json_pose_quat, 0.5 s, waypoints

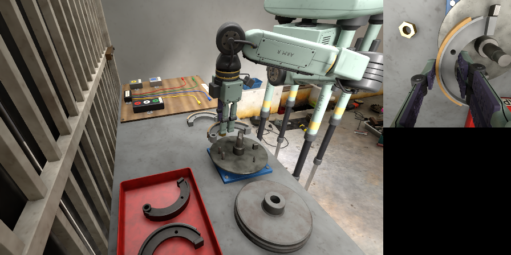R 666 111 93, 1 0 -100, 23 97 1, 31. Base. Camera 1026 495 427, -44 -70 -55, -83 55 -3
{"arm": {"position": [0.666, 0.111, 0.093], "rotation": [0.005, 0.116, 0.993, 0.003], "gripper": 0.031}, "base": [0.000, 0.000, 0.000]}

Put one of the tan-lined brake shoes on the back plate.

{"arm": {"position": [0.648, 0.127, 0.084], "rotation": [-0.001, 0.158, 0.987, -0.001], "gripper": 0.001}}
